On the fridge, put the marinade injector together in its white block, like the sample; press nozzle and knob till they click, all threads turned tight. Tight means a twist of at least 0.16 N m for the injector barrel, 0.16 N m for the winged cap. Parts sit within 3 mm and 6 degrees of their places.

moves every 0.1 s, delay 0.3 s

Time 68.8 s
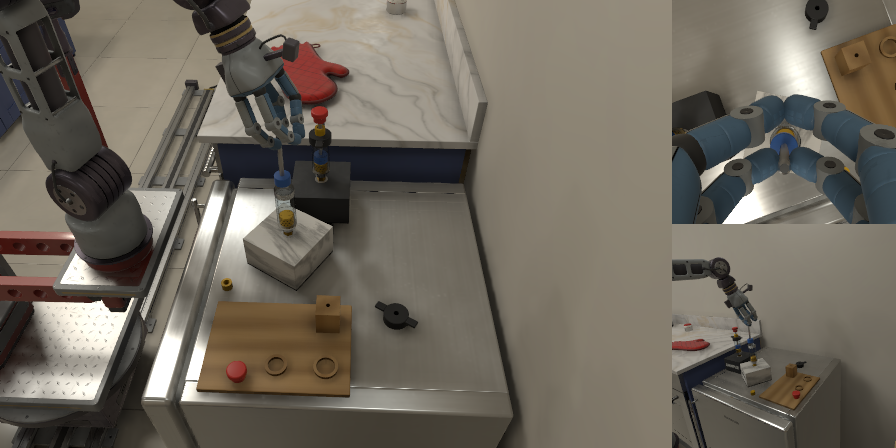C545 R479619413540590484463500407000t518494646i518507646m482510647r482490646e366572458

hold
hold
hold
hold
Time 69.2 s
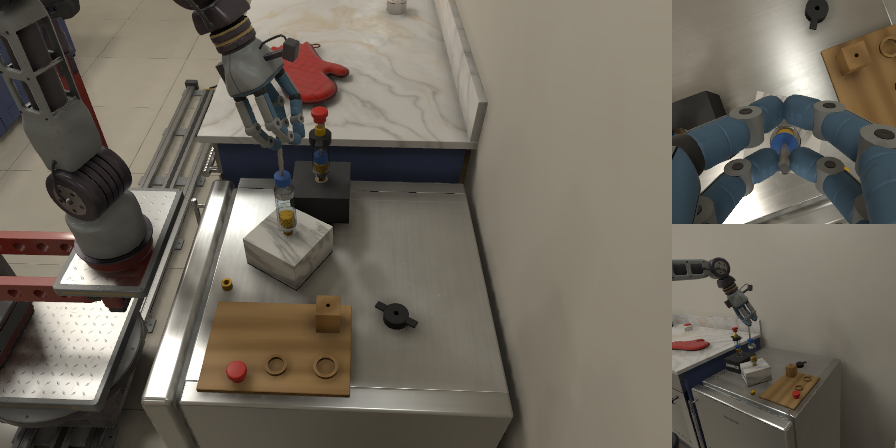C545 R479619413540590484463500407000t518494646i518507646m482510647r482490646e366572458

hold
hold
R499505500
R498509501t500502499
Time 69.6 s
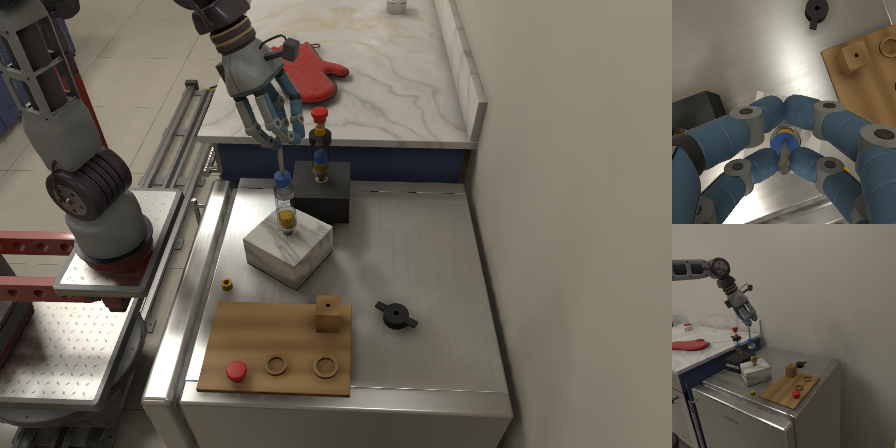C545 R479619413540590484463500407000t518494646i518507646m482510647r482490646e366572458

R499510501i500497498
R500507500
R500504500i500497499
hold
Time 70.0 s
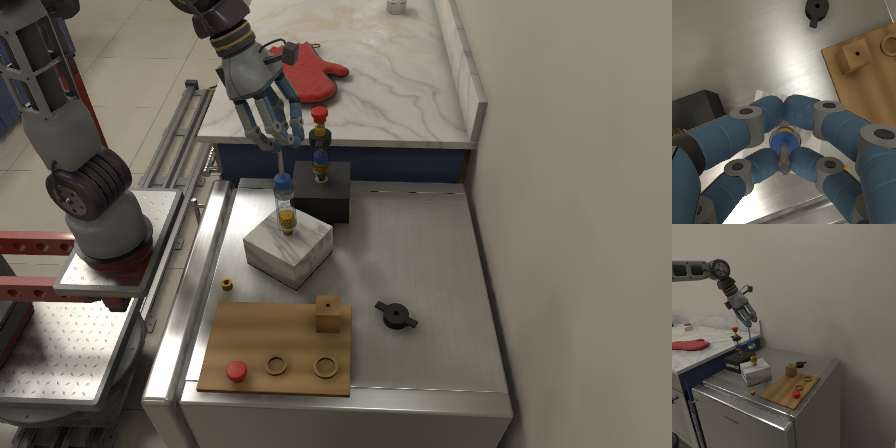C545 R478621413539591484463500407000t518494646i518507646m482510647r482490646e366572458

hold
hold
R500500500
R500498499
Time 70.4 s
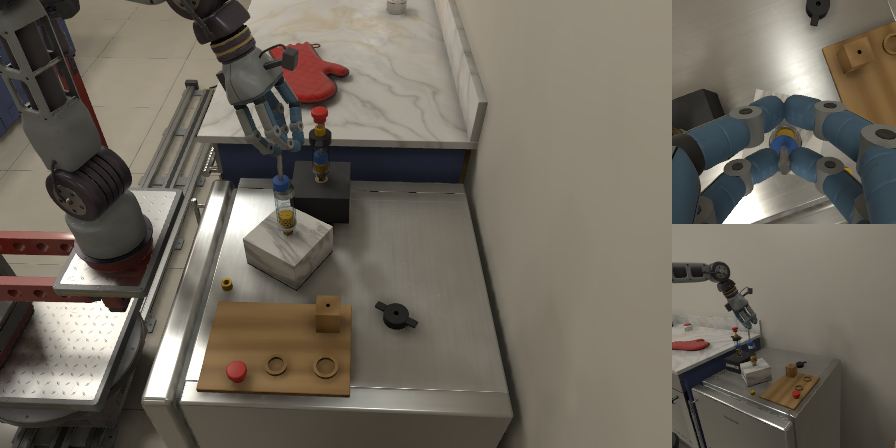C545 R478623414540590484463500407000t518494646i518507646m482510646r482490646e366572458

R502497498
R503497498
hold
R501499499
Rt500503499
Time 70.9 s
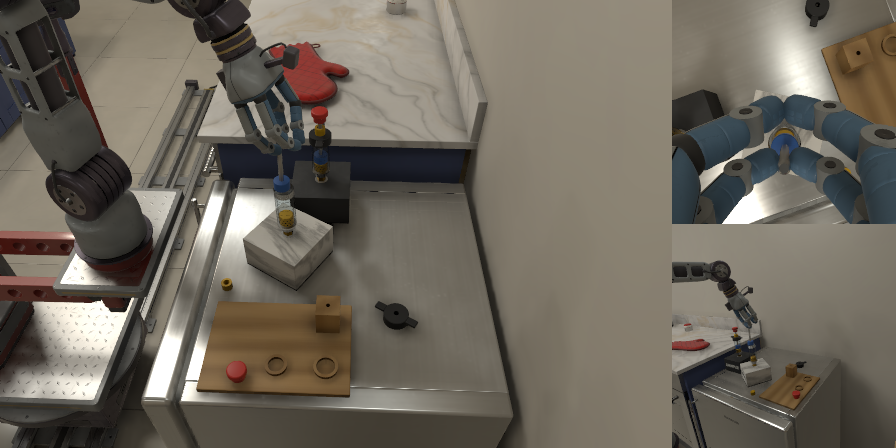C545 R479622413539591484463500407000t518494646i518507646m482510646r482490646e366572458

hold
hold
hold
hold
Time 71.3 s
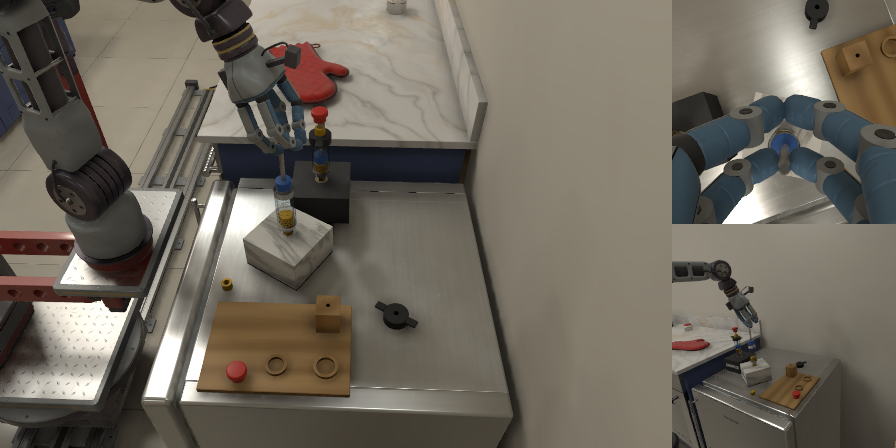C545 R479621413539590484463500407000t518494646i518507646m482510646r482490646e367572458

R499502500
R499505501
R500505501
R500504500
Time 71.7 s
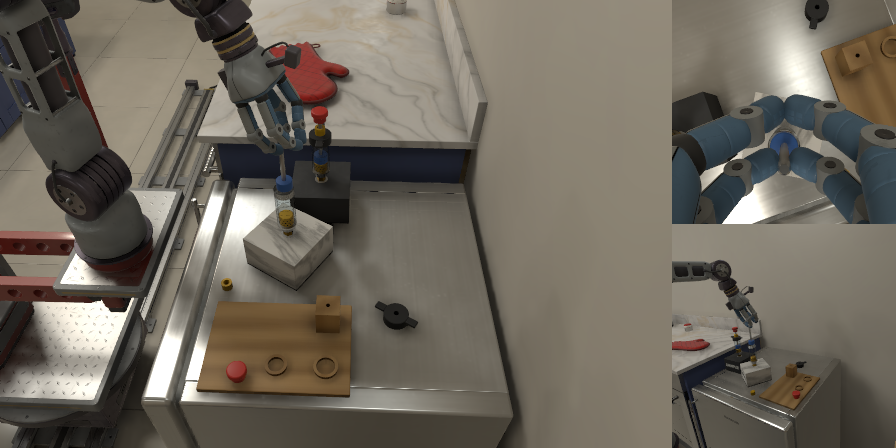C545 R479622413540590484463500407000t518494646i518507646m482510646r482490646e367572458

hold
R500501500t500502499
hold
hold
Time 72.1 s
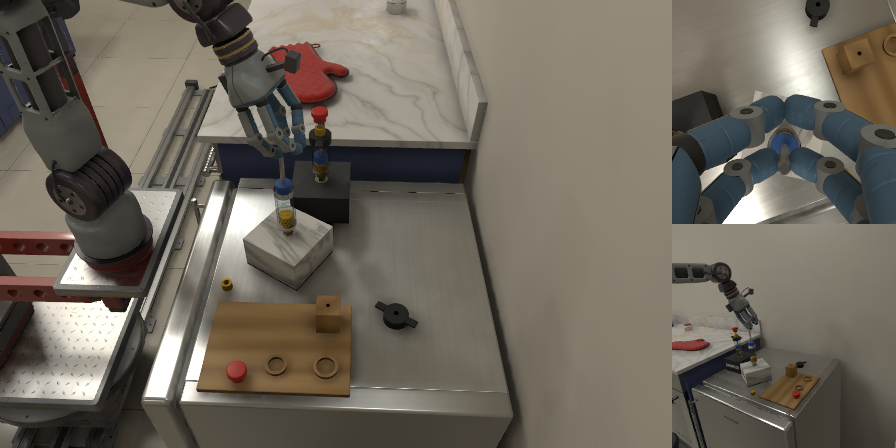C545 R479624413539590484463500407000t518494646i518507646m482510646r482490646e367572458

hold
R500511500
R499521500
R499526501
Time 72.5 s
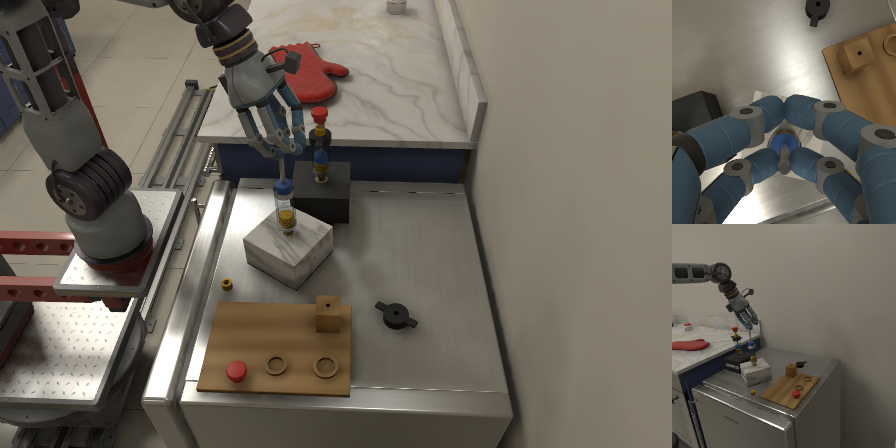C545 R479624413540590484463500407000t518494646i518507646m482510646r482490646e367572458

R499525501
R500521501
R500514500
R500507500
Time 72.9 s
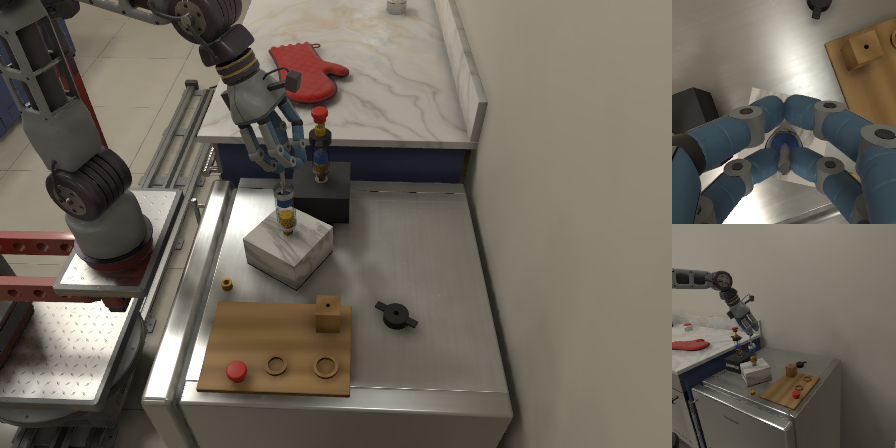C545 R479632413540590484463500407000t518494646i518507646m482510646r482490646e366572458

hold
hold
Rm500496498r500504498
R500499500t500491501i500507501m500505500r500495500
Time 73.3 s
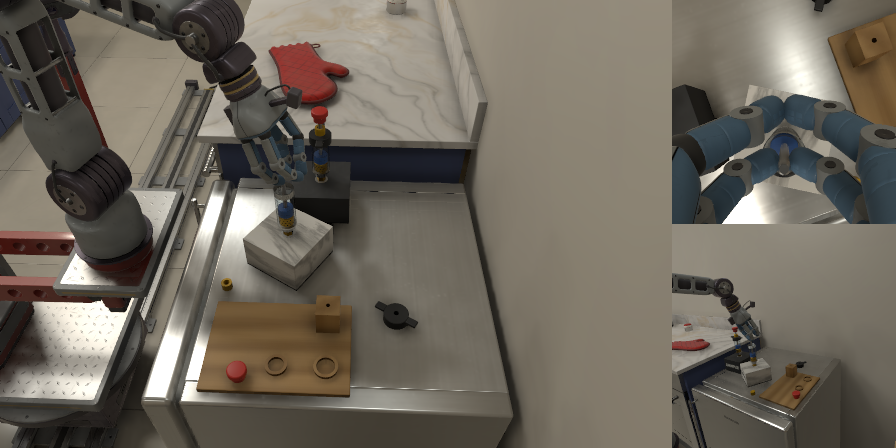C545 R479637413540590484463500407000t518494646i518507646m482510646r482490646e367572458

Rt500472502i500527502m500522501r500478501
Rt500461501i500539501m500533501r500467501
Rt500469499i500532499m500529500r500471500
R500498500t500485498
R500488500499498501500t500496499
R502480498498494502500i500502500
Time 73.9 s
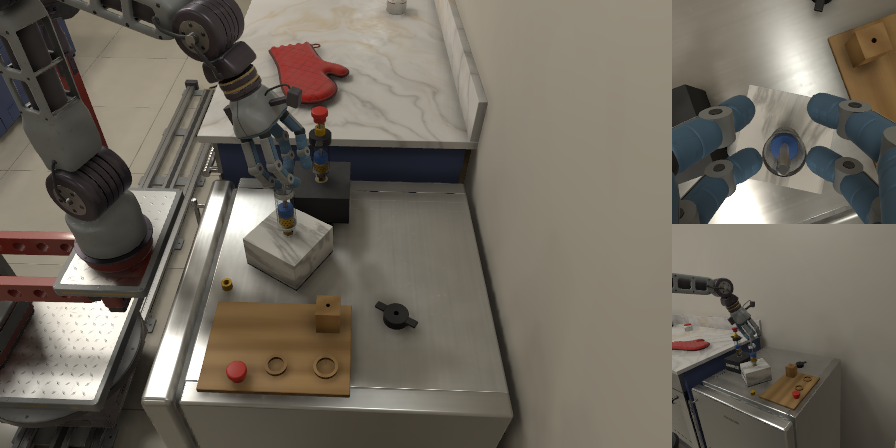C545 R479637413540590484463500407045t518468648i518529649m482528648r482472647e366572458

R513489492495485507500
R524505484493475512500
R534521477493469516500i500499500
R538530473495468517500t500501500
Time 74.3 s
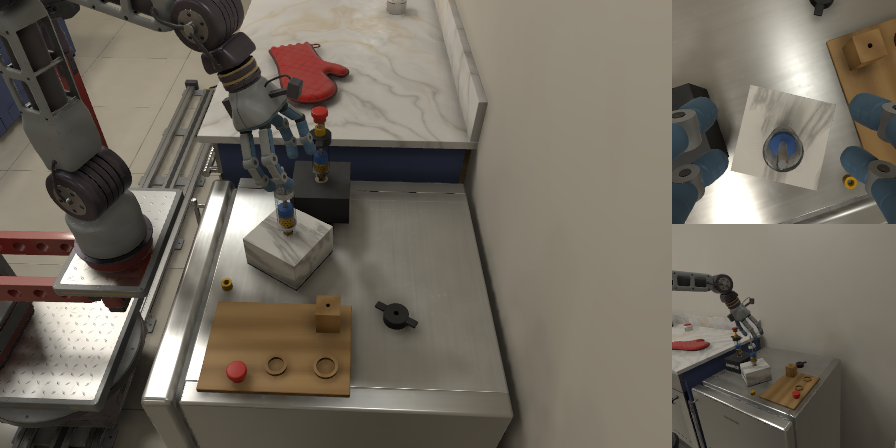C545 R479633413539591484466498406077t518453646i518547647m482545647r482455647e367572458

R540538472497469516500
R538538471498470514500
R537539471499472512500
R536539471500473510500
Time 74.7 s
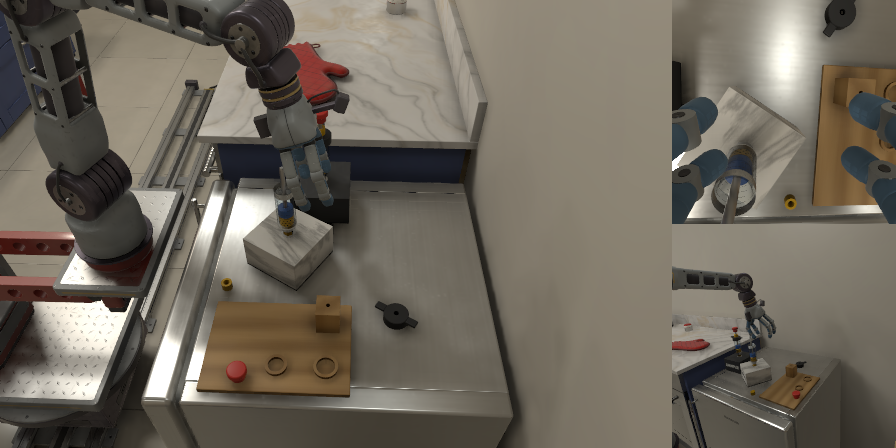C545 R491639404524596489508487401077t518454646i518546647m482545647r482455647e389574448

R535539472501474508500
R534538472501475507500
R531535474501477506500
R526530477501480504500
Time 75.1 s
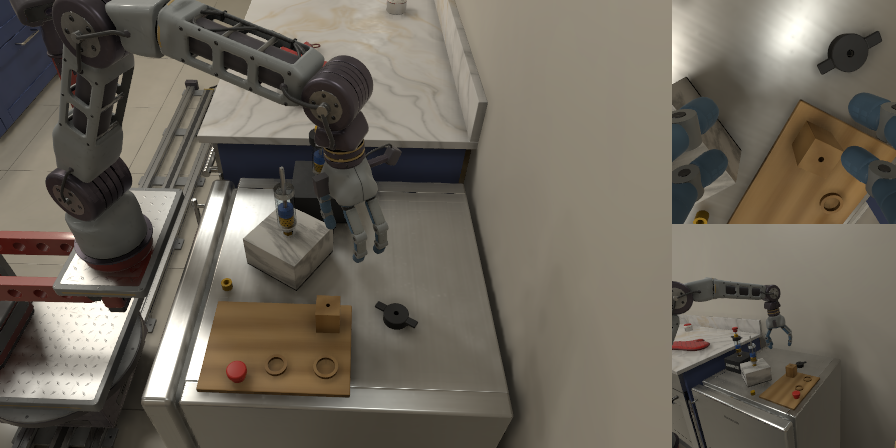C545 R507656392509599496550492414076t518454646i518546647m482545647r482454647e416585435

R520522483501485502500
R515516488500489501500
R508508493500494500500
R503503497
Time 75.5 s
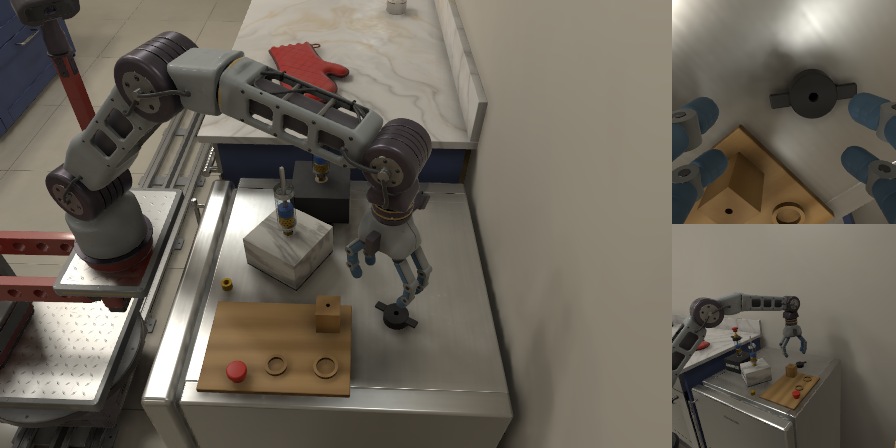C545 R519671381500600499577499436076t518454646i518546647m482545647r482454647e435602424

hold
hold
R501508501500499500500t500502500i500499500m500499500r500502500
R501517501t500506500i500495500m500495500r500505500
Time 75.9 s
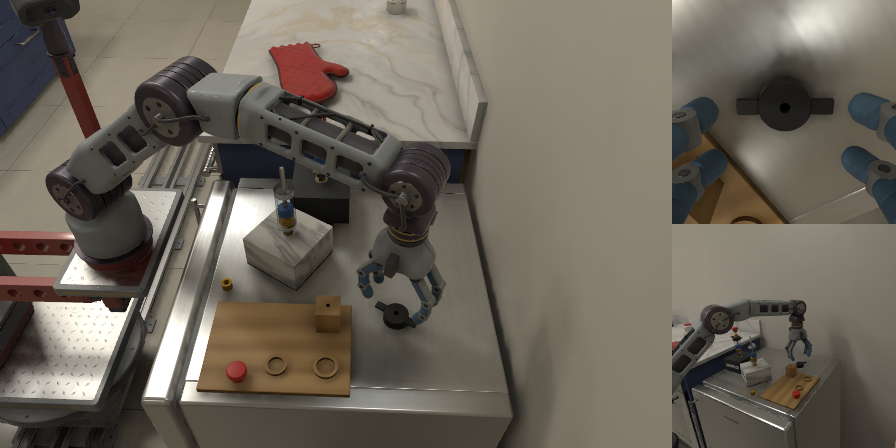C545 R523675378500600500583500444076t518454646i518546647m482545647r482454647e440608421

R501523501t500509500i500492500m500492500r500509500
R500522501500500499500t500510500i500490500m500489500r500511500
R500520501t500510500i500489500m500489500r500511500
R500514500t500511500i500488500m500488500r500511500
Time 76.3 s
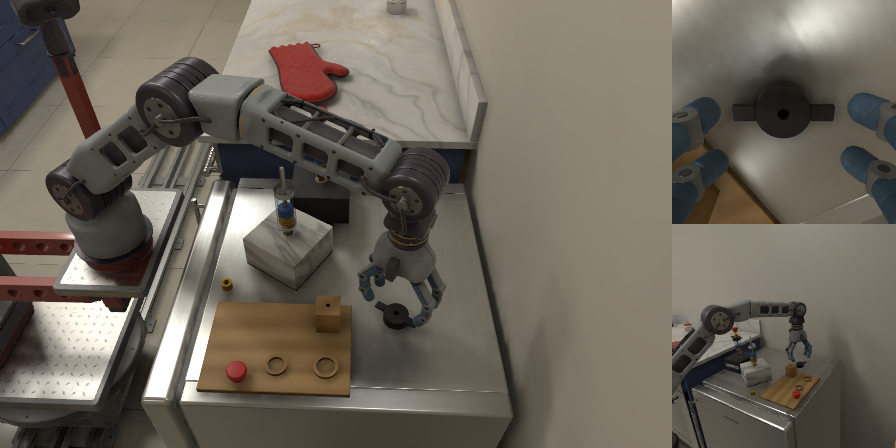C545 R524678378500600500583500445072t518456646i518545647m482544647r482456647e440608421

R500508500t500511500i500488500m500488500r500512500
R500503500t500511500i500488500m500488500r500512500
Rt500504500i500494500m500495500r500505500
Rt500504500i500494500m500496500r500504500
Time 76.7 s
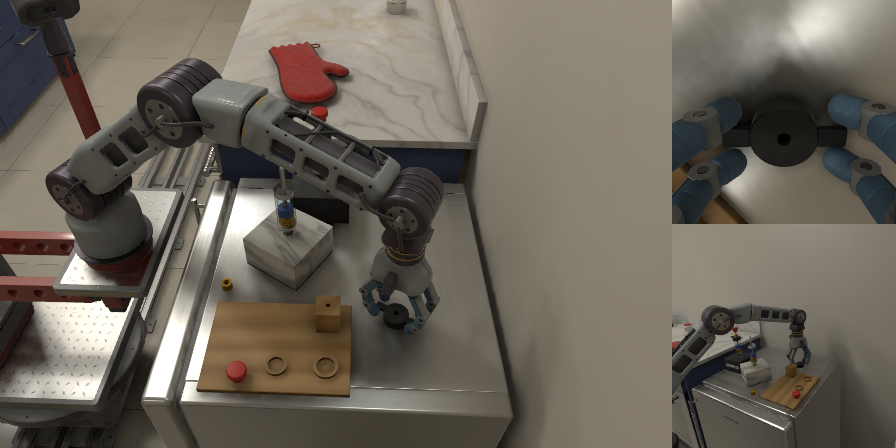C545 R524687378500600500583500445047t518470646i518532647m482531647r482469647e440609421

Rt500509497i500486495m500485495r500514495
Rt500518492i500473488m500471487r500528488
Rt500517493m500473488
Rt500514495i500480492m500477491r500523491
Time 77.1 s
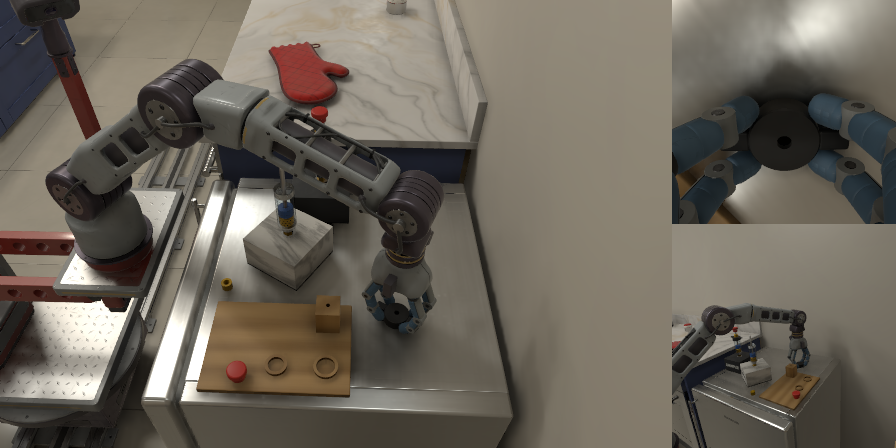C545 R524687378501600500583500445028t518478646i518522647m482523647r482477647e440609421

Rt499512495i500482493m500479491r500522491
Rt499512496i500483494m500479492
Rt499511496i500484494m500480492r500521492
hold
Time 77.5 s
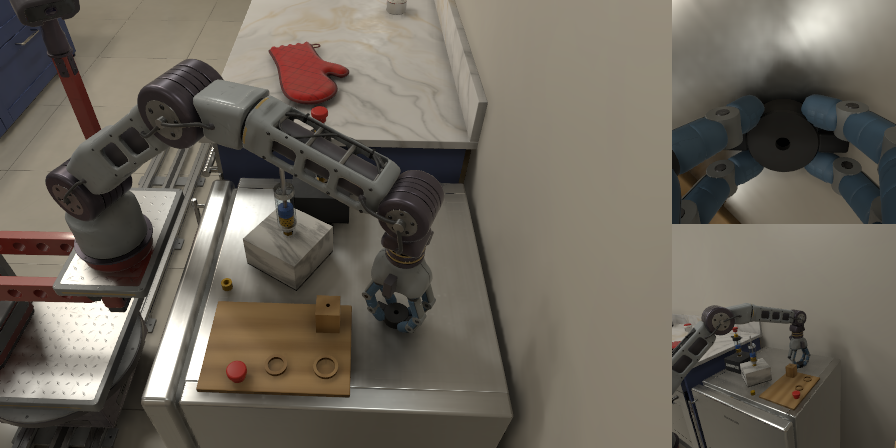C545 R524687378500600500583500445021t519481645i518518645m482520646r482479646e440609421

R500498500i500485494m500481493r500520492
R500487500500498500500t500511496m500482493
R499474501499493499500
R496462504498481498500t499510496i500485495r500519493
R492457508498469498500
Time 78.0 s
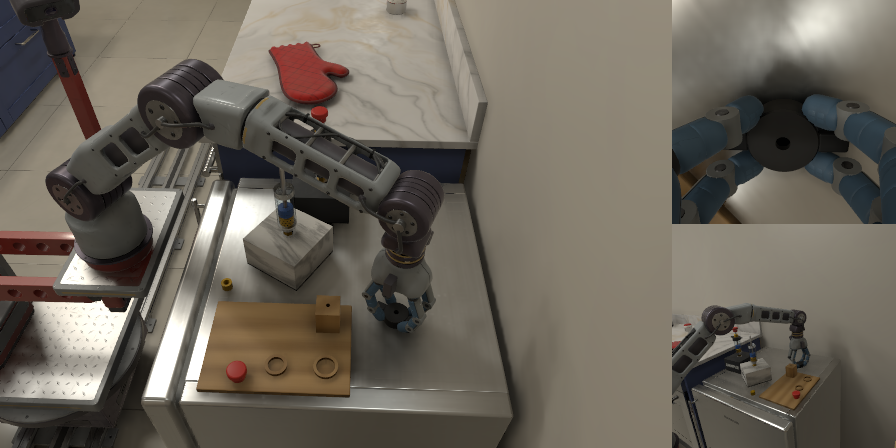C545 R524687378500600500583500445022t519481646i518519646m482520646r482479646e440609421

R488459512498462499500t499511496i500484494m500481493r500520492
R486463515498460499500t500513495i500481493m500478492r500523491
R484466517498459500500t500515494i500479491m500476490r500526489
R482468517498459501500t499516493i500478490m500475489r500527488
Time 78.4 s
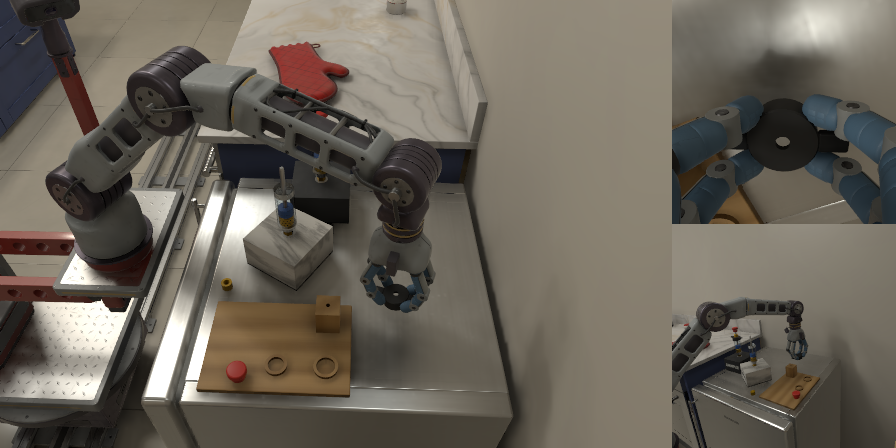C545 R522673380503600498595497468022t519481646i518519646m482520646r482479646e436603423

R482470517498460501500t499515494i500478491
R481471518498460501500i500480492m500476490r500525489
R480474519499459501500
R480475519499459502500
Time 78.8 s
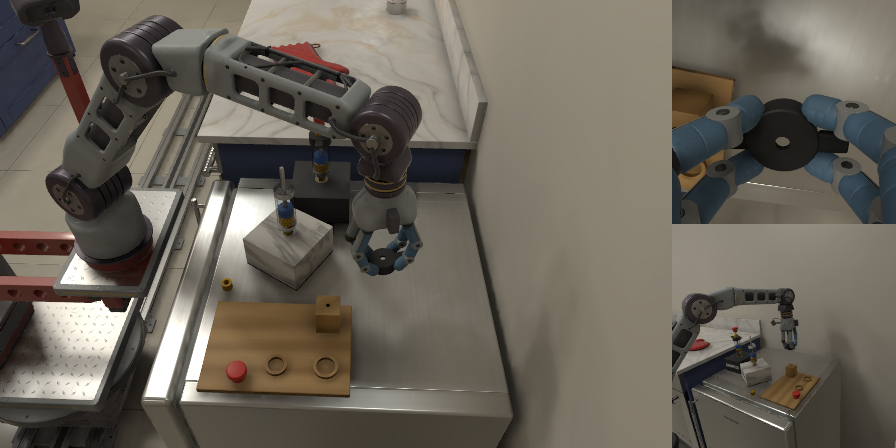C545 R516658387505600498596496527021t519482645i518518645m482519646r482479646e428594429

R479476519498460502500
R479477519498460501500
R478478518499459501500
R478480518499459502500
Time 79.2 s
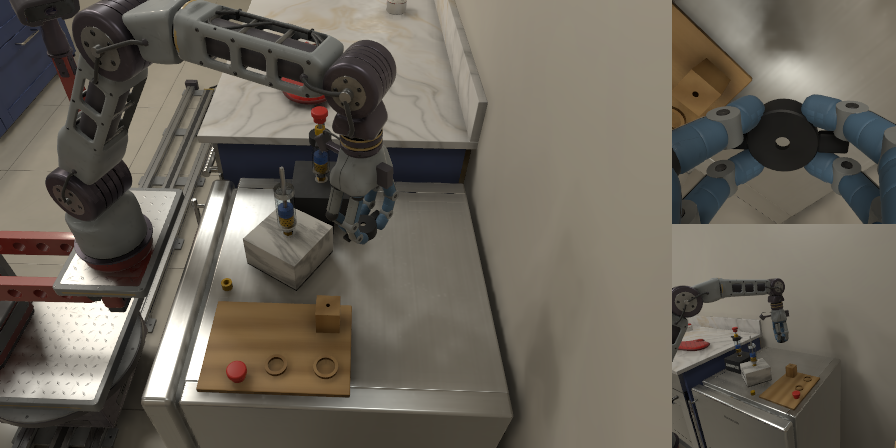C545 R507647394505600498565498576021t519482645i518518645m482519646r482479646e418587435

R477481519499459502500
R477483519499459502500
R477484519499460502500
R477486518499461502500
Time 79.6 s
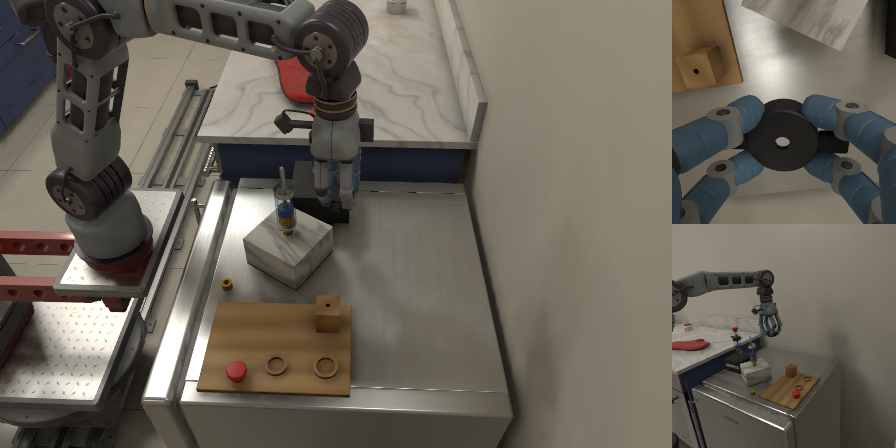C545 R498637402504600498511501599021t519482645i518518645m482519646r482479646e409581440

R479490516500463502500
R481494515500467502500t499514494i501481492m501477490r501525489
R485498512500474503500
R489499509501481503500
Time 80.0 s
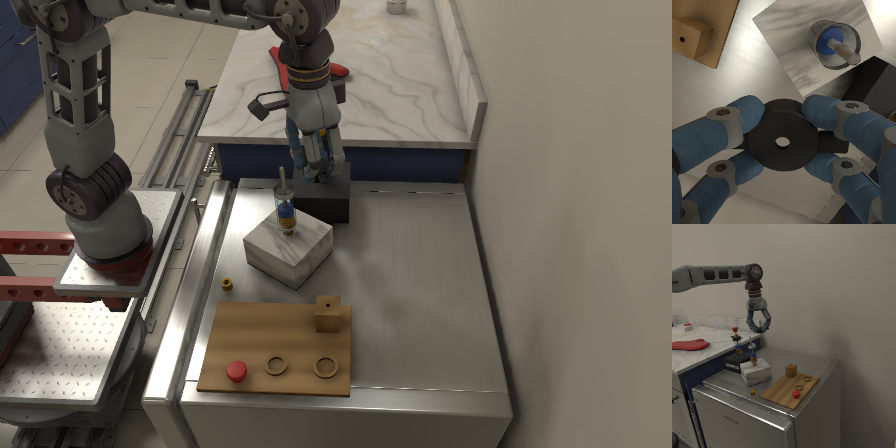C545 R488630410503600499454503589021t519482645i518518645m482519646r482479646e399577445

R495501504501490502500t499509497i501488496m501483494r501518493
Ri501488496m501483494r501519493
Ri501487496m501483494r501519493
R500500500500500500500i501487496m501483494r501518493
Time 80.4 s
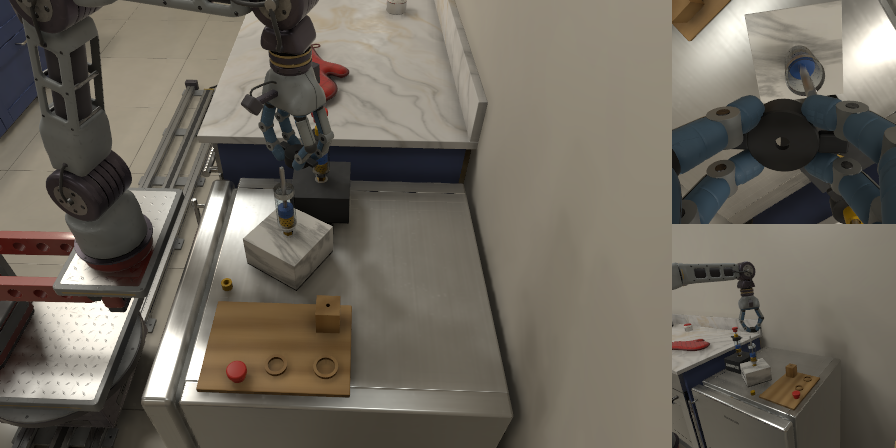C545 R482629416500600500423500564021t519482645i518518645m482520646r482479646e394575448

R499500500i501487496m501484494r501518493
R491501498i501487495m501484494r501517493
R484503496t499509497i501488496m501484495r501517494
R485504496i501488496m501484494r501517494
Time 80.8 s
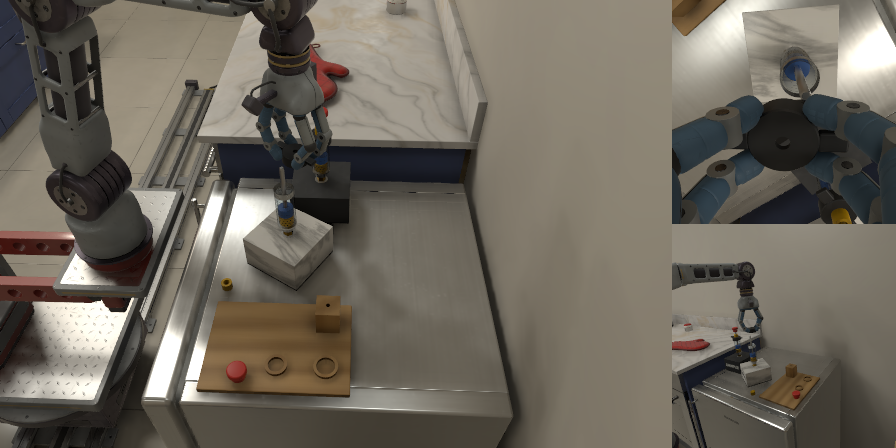C545 R481629416499600500421499561022t519481646i518519646m482520646r482479646e393575448

R490507498
R495507499
R499507499i501488496m501484494r501516494
R500509500
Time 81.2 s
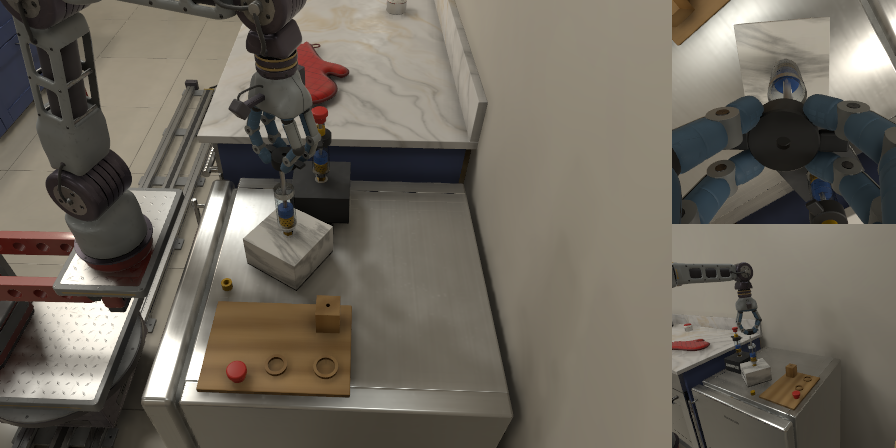C545 R476630415499600500421499561022t519481646i518519646m482520646r482480646e389574449

R500511500i501488496m501485494r501516494
R500507500i501489496m501485494r501516494
R500503500i501489496m501485495r501516494
Ri501488496m501484495r501517494
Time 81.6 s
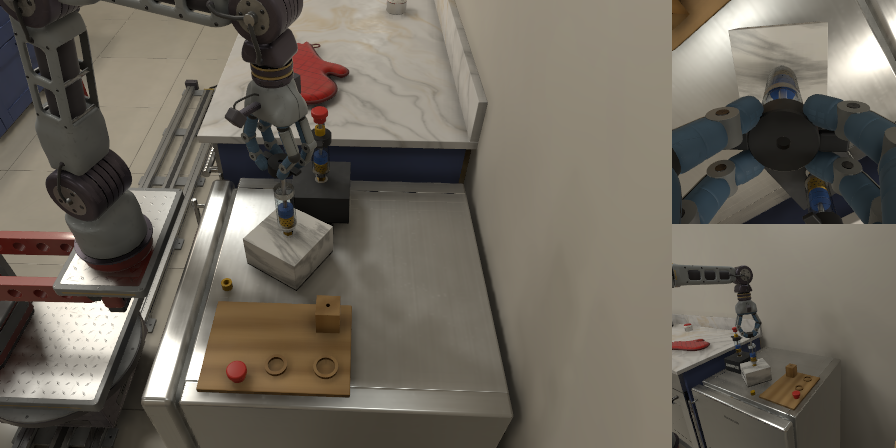C545 R475634415499600500421499561022t519481646i518519646m482520646r482479646e388574450

Ri501487495m501483494r501517493
R500501500i501487496m501483494r501517494
R501508500
R501515499
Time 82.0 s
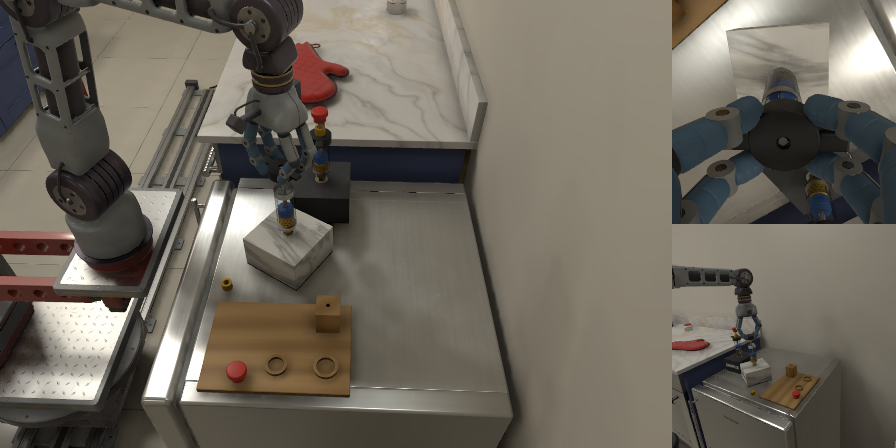C545 R475636415499600500421499561023t518481646i518520646m482520646r482480646e388574450

R501518499
R500517499i501487496m501483494r501517494
R500513500i501487496m501484494r501516494
R500508500500504500500i501488496m501484495r501516494
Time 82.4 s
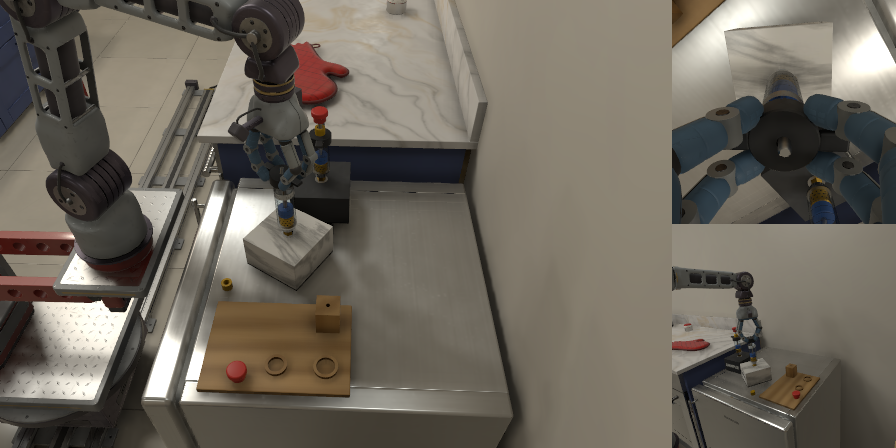C545 R475640415499600500421499561023t518481646i518520646m482520646r482480646e388574449

R500504500500523500500i501488496m501484495r501516494
R500501500500543499500i501488496m501484495r501516494
R500500500500553499500t500510496i501486495m501482493r501517493
R500500500500556500500t500509497i501488496m501483494r501516495
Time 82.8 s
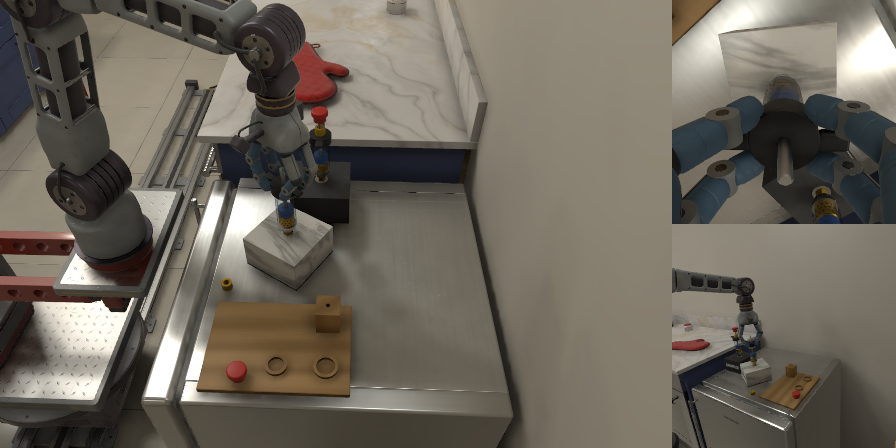C545 R475644414499600500425499566023t518481646i518520646m482521646r482480646e388574449

R500500500501556500500t499510496i501486495m501481493r501518493
R500500500501556500500t499512495i501483493m501478491r501520492
R500500500501556500500t499513494i501480492m501476490r501523490
R500500500500556500500i501480492m501476489r501523490
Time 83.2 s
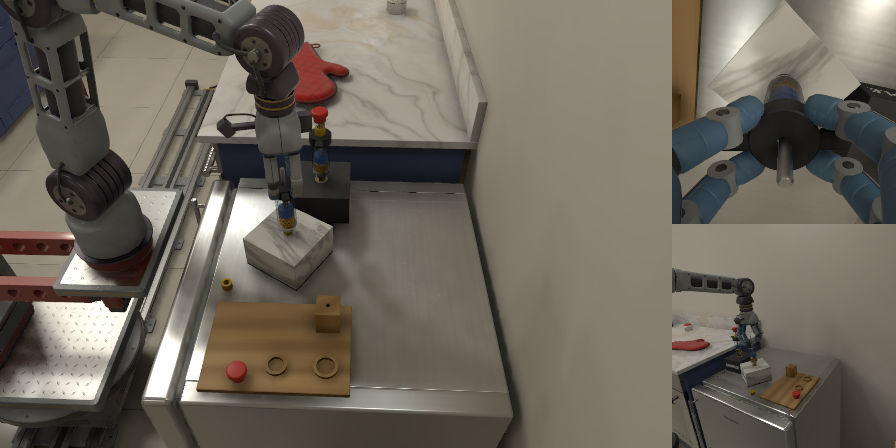C545 R475645414500600500492500600022t519481646i518520646m482521646r482480646e388574449

R500500500500556500500t499514494i501479491m501474488r501524489
R500500500500556500500t499515494i501477490m501472487r501526488
R500500500501557500500i501476490m501471487r501527488
R500500499501557500500t499516493i501476490m501471487r501527488
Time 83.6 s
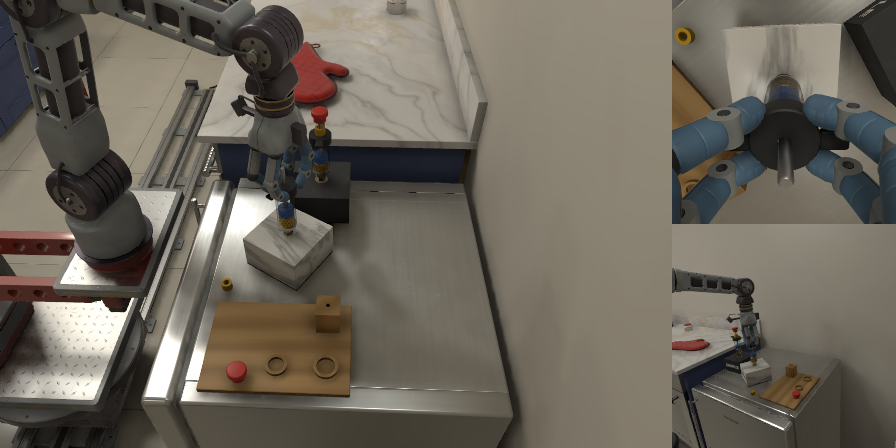C545 R475645415500600500567499574021t519482645i518519646m482520646r482480645e388574449

R500500499500556500500i501477490m501472487r501527488
R500500499500556500500i501477490m501472487r501526488
R500500499500556500500i501477490m501472487r501526488
R499500499500556500500t499515494i501478491m501472488r501526489
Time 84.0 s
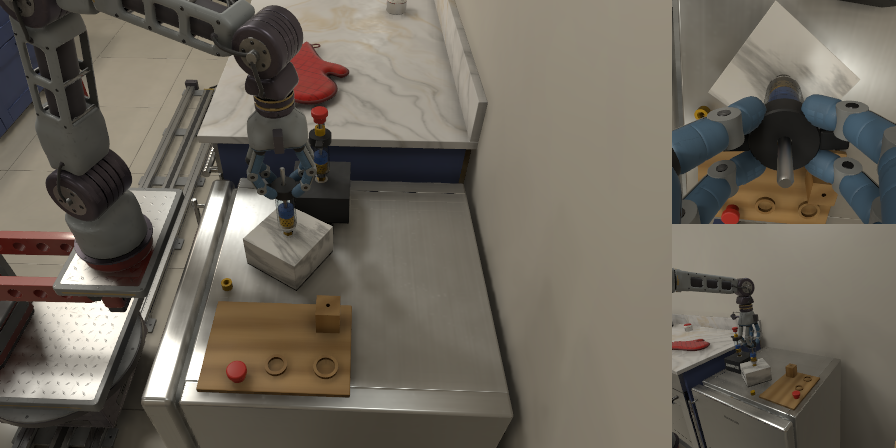C545 R475645415501600501600499501020t519482645i518518646m482520646r482481645e388574449

R499500499500556500500i501478491m501472488r501526489
R499500500500556500500i501478491m501472488r501526489
R499500500500556500500i501478491m501473488r501525489
R499500499500556500500i501478491m501474488r501525489
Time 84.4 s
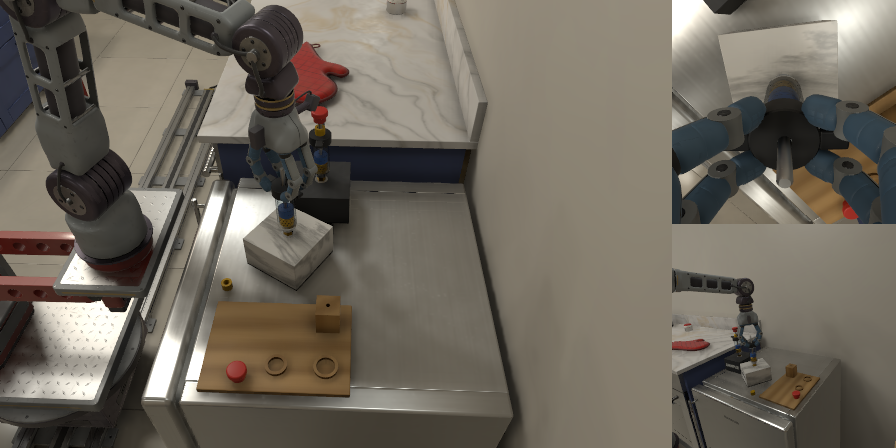C545 R476645415501600500569500428020t519482645i518518646m482520646r482481645e388574450

R499500499500556500500t499514494i501479491m501474488r501524489
R499500500500557500500i501480492m501474488r501524490
R499500500500557500500i501480492m501474489r501524490
R499500500500556500500i501480492m501474489r501524490
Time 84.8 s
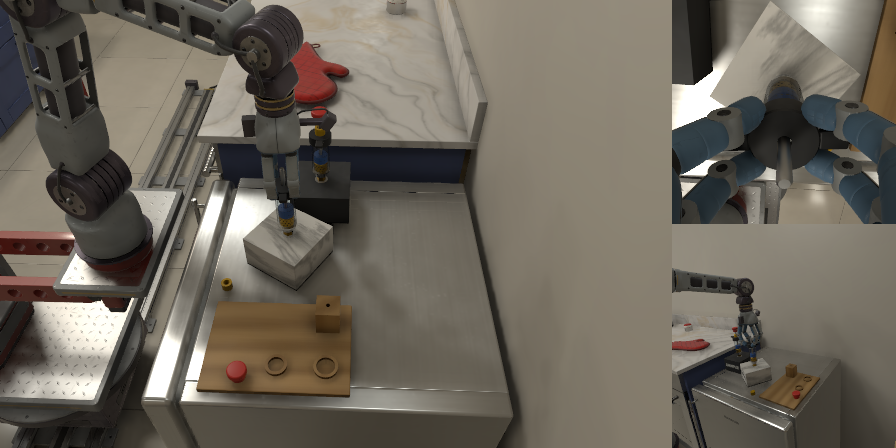C545 R476645414501600500495500400020t519482645i518518646m482520646r482481645e388574450

R499500500500556500500i501480492m501474489r501524490
R499500500500556501500i501480492m501474489r501524490
R499500500500556501500i501480492m501474489r501524490
R499500500500552500500i501480492m501474489r501524490
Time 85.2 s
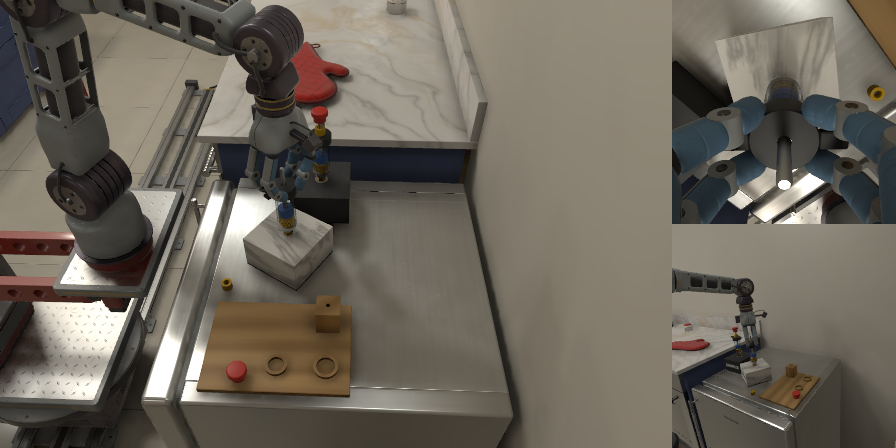C545 R476645414501600499423500436020t519482645i518518646m482520646r482481645e388574450

R499500500500533500500i501481492m501475488r501523490
R500500501500513500500i501481492m501475488r501523490
Ri501481493m501475489r501523491
Rt499511496i501484494m501478491r501520492
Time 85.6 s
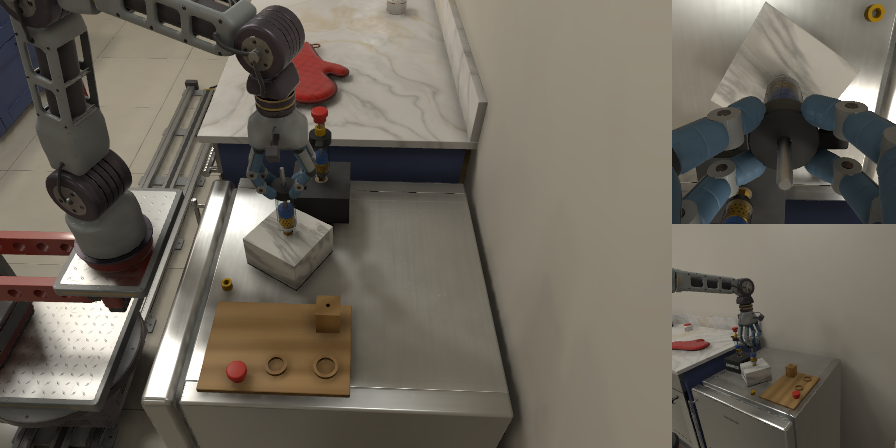C545 R475645414500600500400500506020t519482645i518518646m482520646r482481645e388574449

Rt500509496i501487495m501482493r501516494
Rt500503499i500495499m500494498r500506498
R500499500t499500500i500501500m500501500r500501500
Rt499500500r500501500
Rt500500499r500500499
Rt500500499i500501500m500500499r500500499
Rt500498500i500503500m500502500r500498500
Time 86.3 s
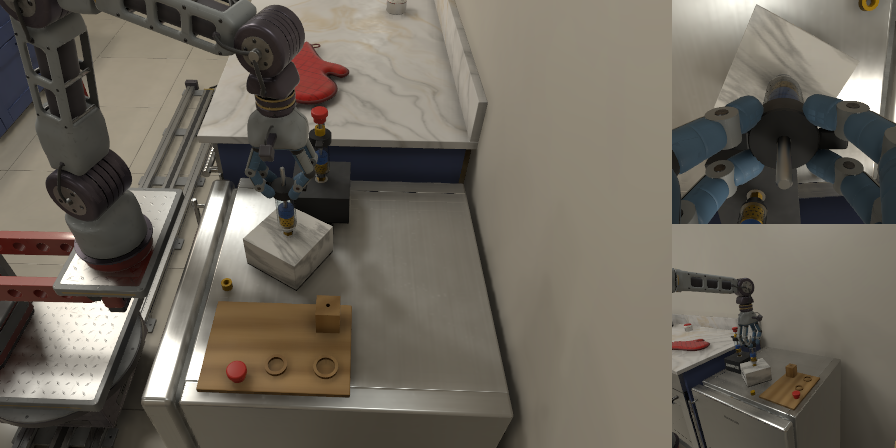C545 R476645414500600500401500511024t518480646i518520646m482522647r482479646e388574449

Rt500493501i500508500m500507500r500493501
R500498500t500491501i500510500m500508500r500492501
R500491500i500506500m500505500
R500486500500496500500t500497500r500498500
R499488500500477500500
R500493500500455500500
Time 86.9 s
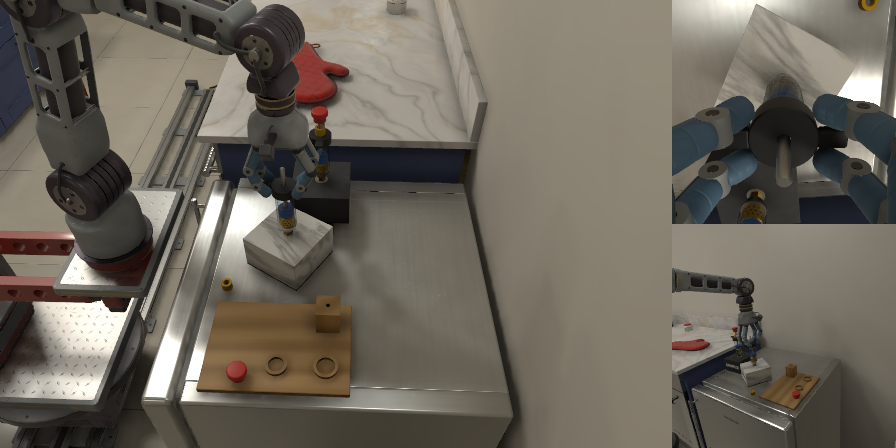C545 R475644415500600500401500511037t519474646i518527646m482528646r482473646e388574449

R500496500500444501500
R500499500500442501500
R500500500501442500500
R500500500501441500500
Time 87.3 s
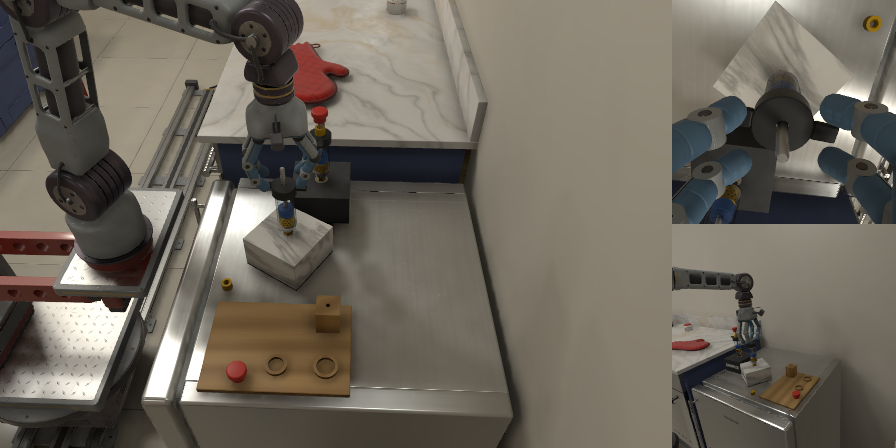C545 R475640414500600500402500478042t519471646i518529646m482529646r482471646e388574450

R500500500500441500500
R500500500500441500500
R500500500500442500500
R500500500500442500500
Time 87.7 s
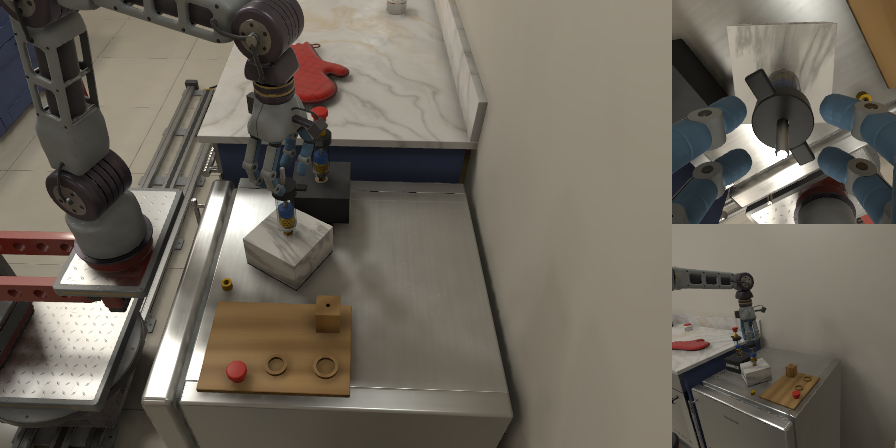C545 R475639414500600500452500412042t519471646i518529646m482529646r482471646e388574449

R500500500500442500500
R500500500500441501500
R500500500500441501500
R500500500500442500500
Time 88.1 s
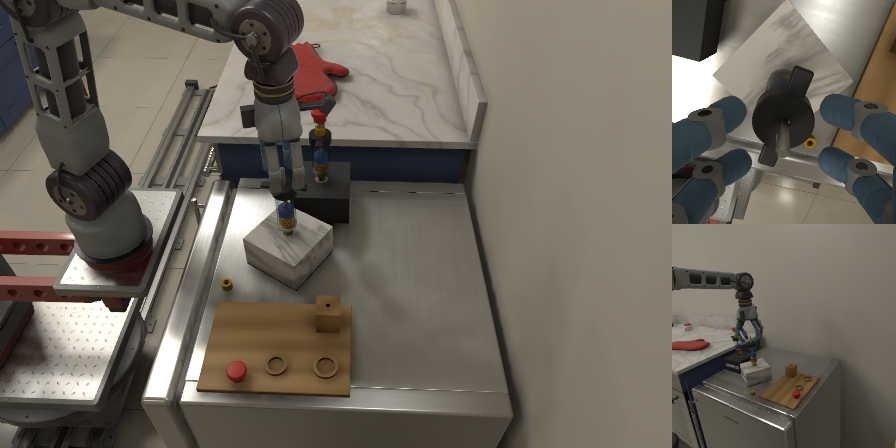C545 R475639415500600500535500406042t519471646i518529646m482529646r482471646e388574450

R500500500501442500500
R500500500500441501500
R500500500500441501500
R500500500500442500500
